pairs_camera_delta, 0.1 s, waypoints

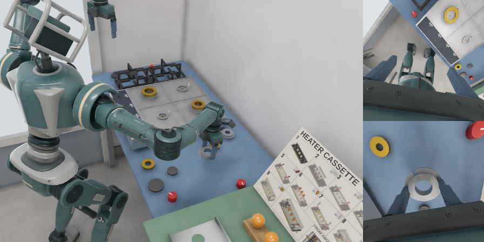R 115 124 1399, -6 78 62, 44 57 -69, 61. L -338 -386 1421, -6 78 62, 85 37 -38, 110. Base. Camera 1066, 6 -78 -62

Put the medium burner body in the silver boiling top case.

R: position x=+2 y=-49 z=+34 rotation rx=-0.4 ry=+5.1 rz=+4.1 grip=-9 | L: position x=+0 y=+0 z=+0 | base forward=+0 left=+0 turn_left=+0.0
